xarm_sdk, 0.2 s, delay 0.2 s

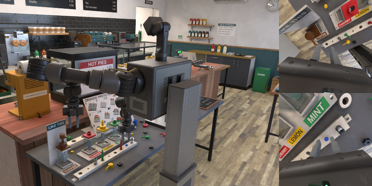R 342 -49 63, 1 0 -100, -44 -90 0, 32. L 403 322 273, 0 1 -100, -63 -78 -1, 28. Base. Camera -676 1013 856, 62 -73 -29, -75 -66 3
right.set_servo_cartesian([342.3, -48.9, 62.8, -179.9, -0.3, -26.1])
right.set_gripper_position(249)
left.set_servo_cartesian([402.7, 322.3, 273.1, -179.7, 0.1, -38.7])
left.set_gripper_position(220)
base.move(0.0, 0.0, 0.0)

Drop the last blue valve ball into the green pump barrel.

right.set_servo_cartesian([335.8, -47.3, 46.3, -179.9, 0.2, -26.1])
left.set_servo_cartesian([402.8, 322.3, 273.1, -179.6, 0.1, -38.7])
